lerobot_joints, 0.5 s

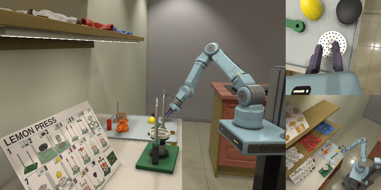R joints 75 52 44 128 9 -19 125, 481 -247 44, 64 5 -76, 7 -100 -1, 25. Torso joints 596. Base. Camera 733 1178 495, -6 -97 -22, -100 6 1
{"j1.pos": 75.1, "j2.pos": 52.5, "j3.pos": 44.2, "j4.pos": 128.3, "j5.pos": 8.8, "j6.pos": -19.1, "j7.pos": 124.9, "grip.pos": 35, "t1.pos": 596.0, "forward.pos": 0.0, "left.pos": 0.0, "turn_left.pos": 0.0}

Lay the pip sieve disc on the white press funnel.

{"j1.pos": 73.9, "j2.pos": 55.2, "j3.pos": 43.1, "j4.pos": 128.0, "j5.pos": 9.2, "j6.pos": -21.9, "j7.pos": 124.7, "grip.pos": 35, "t1.pos": 596.0, "forward.pos": -0.1, "left.pos": 0.0, "turn_left.pos": 0.0}
